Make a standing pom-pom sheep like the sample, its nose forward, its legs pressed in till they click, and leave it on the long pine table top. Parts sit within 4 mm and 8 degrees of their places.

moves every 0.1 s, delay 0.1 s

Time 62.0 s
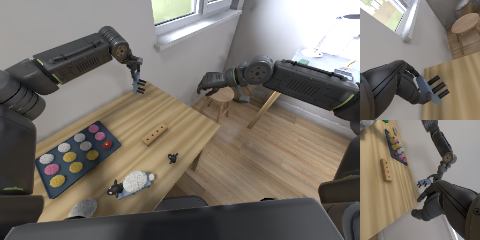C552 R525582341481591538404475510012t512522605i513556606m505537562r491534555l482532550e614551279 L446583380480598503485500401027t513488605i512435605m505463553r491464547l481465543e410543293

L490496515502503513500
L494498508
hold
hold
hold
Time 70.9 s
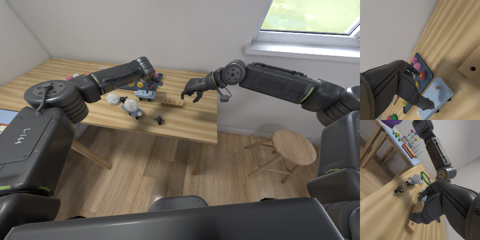C552 R508591341477596516404475513025t512513605i512566606m505537562r491534555l482532550e604554291 L457607389467594509479502402048t513502605i512419605m505463562r492466555l482468549e424555299

R436534501476497504500 L448486521506507497500
R436534500476498504500e438528529 L450490510506507497500
R440533499478498504500e439528523 L450493502506508497500
R449531499481498503500e442526518 L445495497507508498500
R462527499486498502500 L442496493507509497500
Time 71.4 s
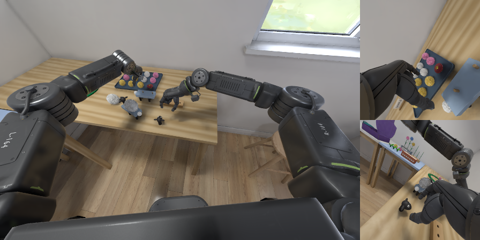C552 R484604341473595484405475517025t512513605i512566606m505537562r491534555l482532550e582563304 L438602396472594518470509405048t513502605i512419605m505463562r492466556l482467550e418555297

R476522499491499502500 L445497491507508498500
R488515499 L449498488506508497500
L452499484506507498500e467505476
R499503499 L453503475505507498500e463506470
L453507463505507498500e456505459
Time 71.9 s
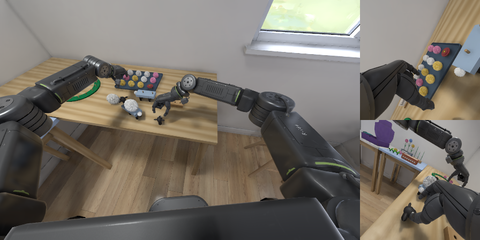C552 R476611341471592473405475518025t512513605i512566606m505537562r491534555l482532550e570570306 L416602392478593529459519411048t513502605i512419605m505463562r492466556l482467550e400558285

L459511456505507497500
L467514454504506498500
L478516462503504498500
L488515474
L495513485
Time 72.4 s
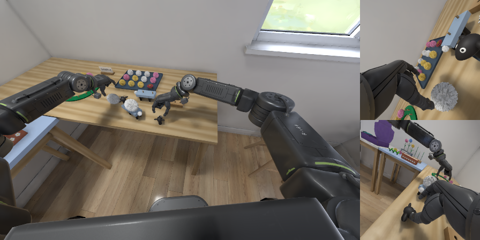C552 R476611341471592473405475518025t512513605i512566606m505537562r491534555l482532550e571570306 L404606378483592536454525415048t513502605i512419605m505463562r492466556l482467550e387559272

hold
hold
hold
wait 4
R502499499 L502498500
L503498500
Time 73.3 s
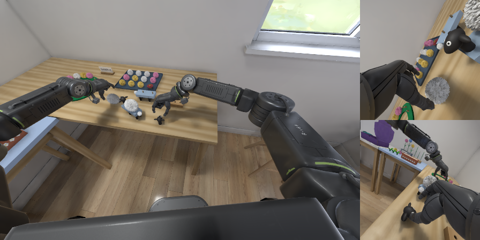C552 R476611341471592474405475518025t512513605i512566606m505537562r491534555l482532550e570570306 L403609376483592536454525415048t513502605i512419605m505463562r492466556l482467550e385561269

hold
hold
hold
hold
R501507499
R500514498499500500500
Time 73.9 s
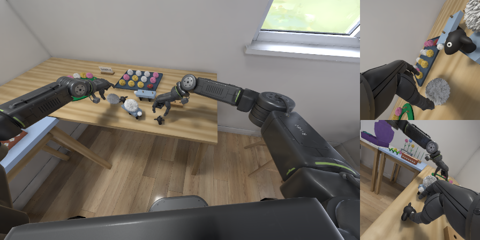C552 R477611341471592474405475518025t512513605i512566606m505537562r491534555l482532550e571570306 L403609376483592536454525415048t513502605i512419605m505463562r492466556l482467550e385561269

R499519497
R499520497
R499518497
R500515497
R500510498
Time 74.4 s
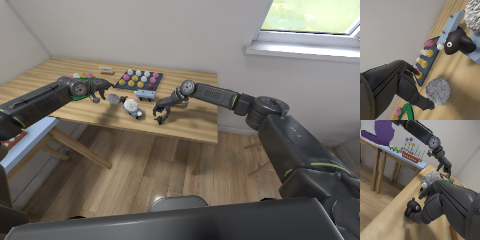C552 R476618341471592472405475519025t512513605i512566606m505537562r491534555l482532550e569573305 L403609376483592536454525415048t513502605i512419605m505463562r492466556l482467550e385561269

hold
hold
Rt500505500i500496500
Rt500507500i500493500
Rt500507500i500493500
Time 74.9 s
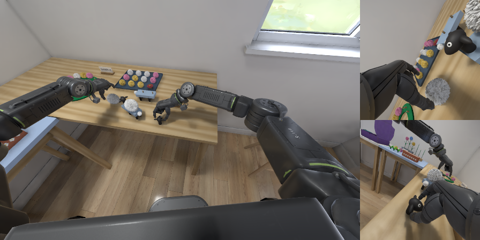C552 R476620340471592473405475519020t512517605i512563606m505537562r491534555l482532550e569575305 L403609376483592536454525415048t513502605i512419605m505463562r492466556l482467550e385561269

Rt500506500i500492500
Rt500505500i500492500
Rt500505500i501492500
Rt500503499i501495499
Rt501507498i502491497m500500498r500500499l501501499
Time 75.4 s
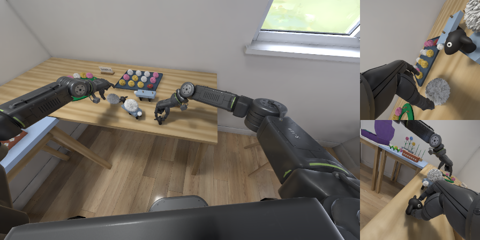C552 R476620340471592473405475519011t512522605i512555607m505537562r491534555l482532550e569575305 L403609376483592536454525415048t513502605i512419605m505463562r492466556l482467550e385561269

R501498499t501508498i501492497m500500497r500500497l501500498
R501490499t501511498i501491498l501500498
R501481500500502500500m500500497l500500498e503486503
R499475505500507500500t501510498r500500498l500500498
R498475510500514500500i502490497m500500497r500500498
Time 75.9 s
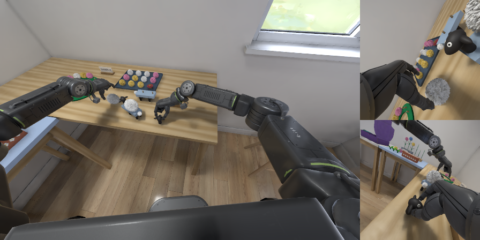C552 R476617341471592473405476519010t513523605i513555606m505537558r491534552l482533547e569574305 L403609376483592536454525415048t513502605i512419605m505463562r492466556l482467550e385561269

R497480515500520500500r500500498l501501498
R496484518500524500500m500500498r500501498
R495487520501525500500i501490497m500501498l500501498
R495488520501526500500
R495489520501526500500e493461507
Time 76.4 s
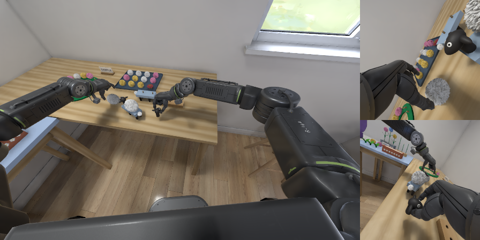C552 R474610348465592483415476547011t513523605i513554606m506538555r492534549l482534544e572563307 L403609376483592536454525415048t513502605i512419605m505463562r492466556l482467550e385561269

R494489520500527500500r500501499l500501499
R494488520500527500500
R495488520500526500500
R495488519500526501500
R495489519501526501500
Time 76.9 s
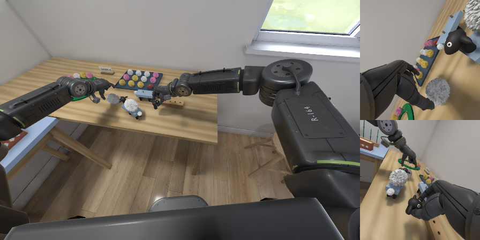C552 R471606357462592496436477573011t513522605i513554606m506538554r492535549l482535544e566546309 L403609376483592536454525415048t513502605i512419605m505463562r492466556l482467550e385561269

R494489521501527501500
R494488522501528501500
R494488522501528501500
R494488521501528501500
R494489521501527500500
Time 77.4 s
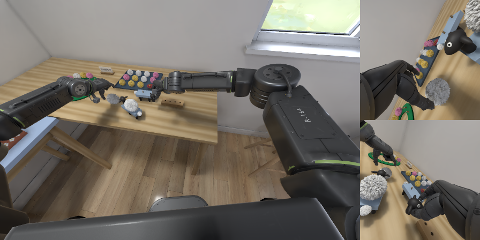C552 R469602366463592510466476591011t513522605i513554606m506538554r492535549l482535544e561552310 L403609376483592536454525415048t513502605i512419605m505463562r492466556l482467550e385560269

R494488521501527500500
R494489521501527500500e465498501
R494489520500527500500
R493491520500527500500
R493492520500526500500
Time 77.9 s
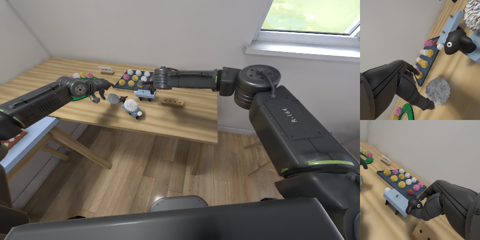C552 R466599374468592522496476597011t513522605i513554606m506538554r492535549l482535544e552552311 L403609376483592536454525415048t513502605i512419605m505463562r492466556l482467550e385560269

R494496518501524500500
R495501515501521500500e461514493
R497508510501515500500e472519493
R499512505e479521496
R501511501
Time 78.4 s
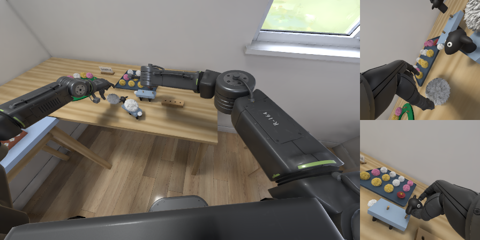C552 R464599381475592530524476594011t513522605i513554606m506538554r492535549l482535544e538554309 L403609376483592536454525415048t513502605i512419605m505463562r492466556l482467550e385561269

R502506500
hold
hold
hold
R502504499499499500500
R503508499498499500500e501510498
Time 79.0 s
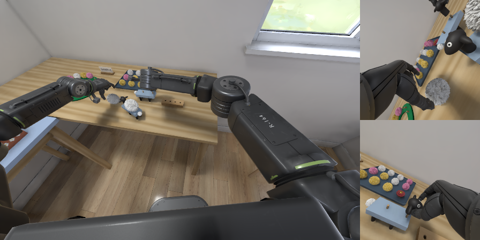C552 R464601381476592531525475594011t513522605i513554606m506538554r492535549l482535544e536558308 L403609376483592536454525415048t513502605i512419605m505463562r492466556l482467550e385561269

R504512499497499501500e499514499
R503513499498499501500t502510498e499516498
R502512499
R502511498
R502507499
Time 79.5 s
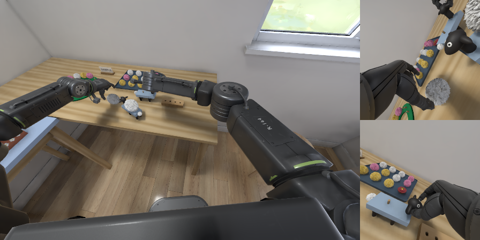C552 R465606381475593528524478595011t514522605i513554606m506538554r492535549l482535544e536562308 L403609376483592536454525415048t513502605i512419605m505463562r492466556l482467550e385561269

hold
hold
R501501499
hold
hold
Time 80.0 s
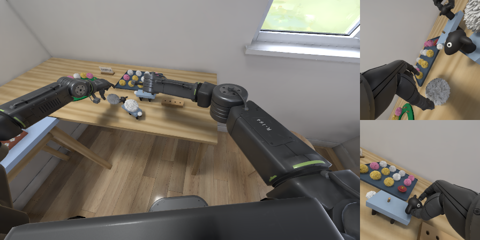C552 R465607381475593528524478595010t514523605i513554606m506538554r492535549l482535544e536564308 L403609376483592536454525415048t513502605i512419605m505463562r492466556l482467550e385561269

hold
hold
Rt500512496i501490497 L500507499500502500500
Rt500514496i501487497m500500499r500501499 L499515499500504500500
L499522500
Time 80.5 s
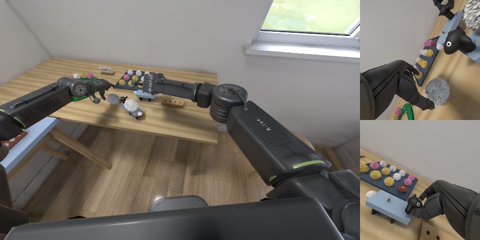C552 R465608381475593528524478595001t514530603i514548604m506538554r492536548l482535544e536564308 L403611376484592536453525416048t513502605i512419605m505463562r492466556l482467550e385561269

Ri502491497m500500499l500500499 L499524500500503501500
Rt500504499i501494498m500500499r500500499 L500521501500502501500
Rt499497502i500501502m500499509r500498508l501498507 L500516500
Rt499498502i499502502
Rt499500501i500499501
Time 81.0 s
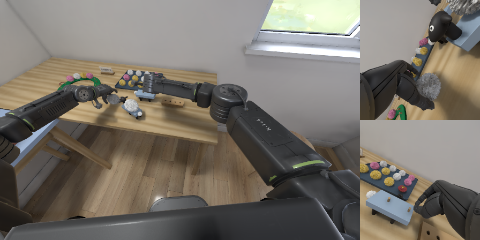C552 R465608381475593528524478595000t513532603i514544605m506536558r492534552l482533547e536564308 L402618377485592536450524417048t513502605i512419605m505463562r492466556l482467550e387565271

Rt499503501
Rt500504501
Rt500505500i500498500
Rt501505498i501494498r500500499
Rt501509497i502490497m500500498r500500498l500500498
